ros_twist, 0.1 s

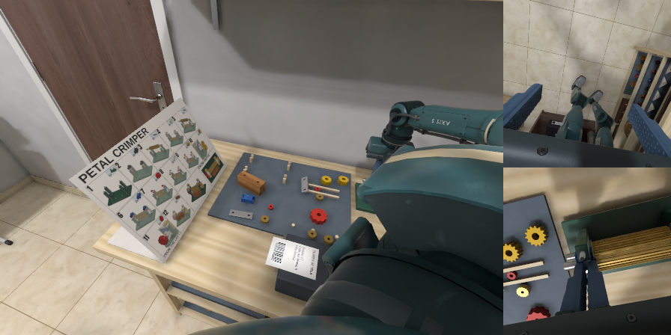R 214 -692 107, 0 1 -100, -86 -51 0, 4. L 360 329 298, 0 0 -100, 49 -87 0, 110. Base. Head -42 41. Camera 92 -56 586, 56 -51 -66, -67 -74 0

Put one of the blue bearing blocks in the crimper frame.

right_twist: {linear: {x: 0.000, y: 0.000, z: 0.000}, angular: {x: 0.00, y: 0.00, z: 0.00}}
right_gripper: {position: 0.020}
left_twist: {linear: {x: 0.000, y: 0.000, z: 0.000}, angular: {x: 0.00, y: 0.00, z: 0.00}}
left_gripper: {position: 0.110}
cmd_vel: {linear: {x: 0.000, y: 0.000}, angular: {z: 0.00}}
head: {pan: 0.00, tilt: 0.00}
